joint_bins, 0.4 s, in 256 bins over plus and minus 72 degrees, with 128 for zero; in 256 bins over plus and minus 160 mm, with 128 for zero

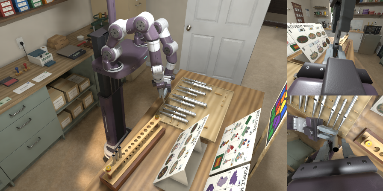R joints -6 23 32 114 65 21 85, 355 -84 274, -1 32 -95, 62 -74 -26, 41. L joints -7 67 64 57 -67 -99 -16, 358 -55 213, 28 -96 9, -95 -29 -14, 17. Torso joints 974. Base. Camera 810 -1109 1147, -38 67 -63, 87 49 0

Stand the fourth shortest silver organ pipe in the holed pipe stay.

128 127 130 127 130 128 126 23 128 128 128 128 128 128 128 29 128 128 128 128
